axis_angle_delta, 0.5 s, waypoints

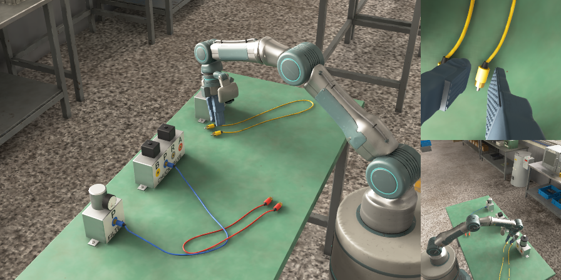R 670 -63 50, -27 16 -95, -82 48 31, 24. Base. Camera -301 1374 1180, 47 -67 -57, -82 -57 -1

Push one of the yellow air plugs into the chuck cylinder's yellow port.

position: -0.8 0.4 -1.6; rotation: 0.50 0.86 -0.14 0.5
